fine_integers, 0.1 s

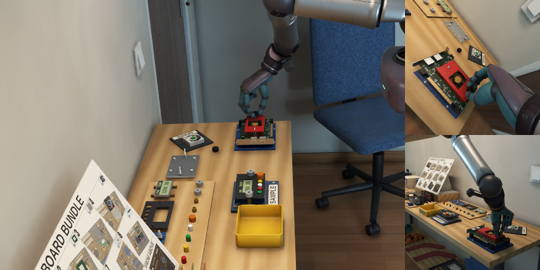R 507 -252 886, -1 -1 -100, 94 34 -1, 11, tips 15 33 124, 23 58 125, 7 60 125, -10 43 56, -22 42 51. Base. Camera 334 1633 1756, 16 -88 -44, -99 -14 -8
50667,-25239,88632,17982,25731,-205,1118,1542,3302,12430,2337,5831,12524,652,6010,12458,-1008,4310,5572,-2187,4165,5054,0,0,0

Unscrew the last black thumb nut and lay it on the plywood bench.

50663,-25503,88663,8360,30251,4,0,1659,5318,11718,2230,5017,12241,612,5351,12170,-1020,4337,5555,-2117,4084,5122,17,-16,3
